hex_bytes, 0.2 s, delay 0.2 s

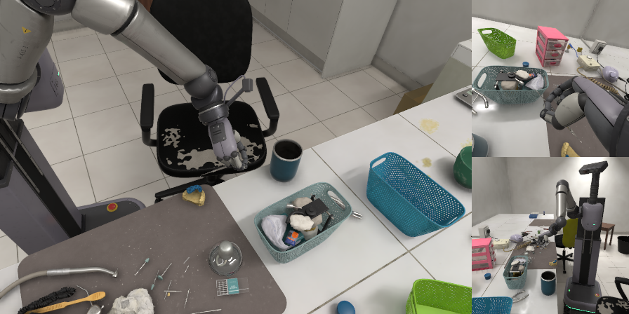R 44 516 449, 54 84 5, -4 9 -100, 0, tips 15 32 90, 16 44 92, 5 37 54, -8 36 48. Camera 703, 3 74 67, 100 -4 0

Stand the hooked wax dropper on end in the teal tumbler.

97A6B289D84099E7E0FF7800800800800800800800800800800800800
